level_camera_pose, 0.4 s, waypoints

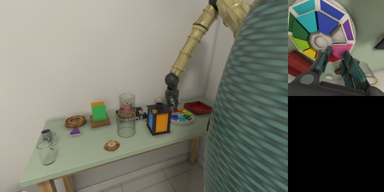R 215 414 902, 16 94 30, -88 0 47, 37. Base. Camera 474, 1 35 94, 100 -2 0
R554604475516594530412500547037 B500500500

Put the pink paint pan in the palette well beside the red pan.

R554606475516594530412500547031
